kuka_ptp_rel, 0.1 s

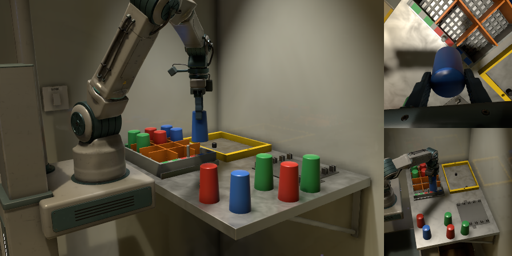R joints -104 -37 -82 125 -41 68 82, 411 -1 196, -1 0 -100, 63 77 -1, 48. Torso joints 572. Base. Camera -288 -1002 413, 54 81 -21, 83 -56 -3

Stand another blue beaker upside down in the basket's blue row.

PTP_REL {A1 -4.75, A2 0.75, A3 -2.17, A4 -1.17, A5 0.51, A6 -0.56, A7 2.10}
GRIP(44.3)
